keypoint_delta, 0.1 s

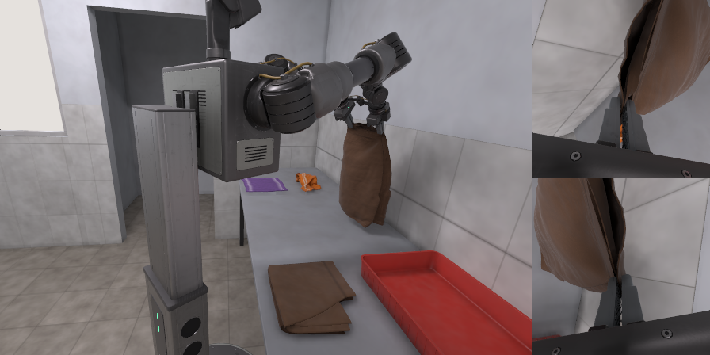R 521 122 1154, 45 74 50, 58 -67 47, 4. L 423 111 1267, 55 74 38, -54 67 -51, 5. Base. Camera 638, 1 30 95, 100 -4 0

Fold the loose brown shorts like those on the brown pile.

R500517500503497503498503498 L500521500503496504497502499 B500500500
